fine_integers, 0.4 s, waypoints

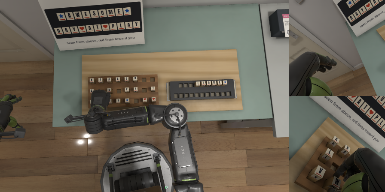R 499 48 54, 0 0 -100, 99 -17 0, 9, tips 15 29 124, 15 62 126, 6 44 74, -10 41 66, -22 39 59. L 481 314 244, 0 0 -100, -100 0 0, 96, tips 15 12 123, 21 -106 124, 4 -106 125, -13 -107 122, -28 -104 102. Base. Camera 329 -125 1060, 15 -3 -99, -20 -98 -1
49872,4803,5354,23988,20270,-46,880,1510,2917,12415,1538,6228,12566,617,4365,7394,-979,4064,6638,-2152,3944,5936,48089,31363,24359,22204,-22196,-11,9600,1508,1199,12309,2108,-10565,12424,399,-10618,12530,-1252,-10690,12154,-2813,-10437,10222,0,0,0

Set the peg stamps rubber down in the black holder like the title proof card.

49938,4799,6937,24029,20291,-144,0,1507,3593,12246,1640,5337,12322,616,4370,7299,-979,4064,6538,-2152,3944,5836,48097,31377,24351,22214,-22206,-11,9600,1508,1199,12309,2108,-10565,12424,399,-10618,12530,-1252,-10691,12154,-2813,-10438,10222,-30,-38,-2
